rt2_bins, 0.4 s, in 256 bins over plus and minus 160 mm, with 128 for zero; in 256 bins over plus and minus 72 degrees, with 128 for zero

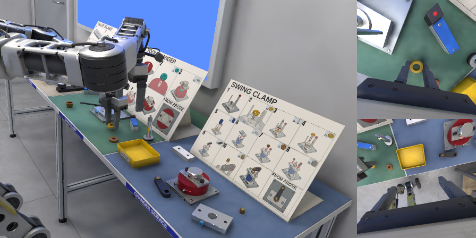R 385 -305 219, 0 0 -100, -13 -99 0, 110. L 485 -87 28, 0 0 -100, 14 -99 0, 33. Base. Camera -182 -1021 567, 68 61 -40, 70 -70 12

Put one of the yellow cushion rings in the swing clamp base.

0 128 128 128 128 128 128 0 132 139 190 128 128 130 202 128 128 128
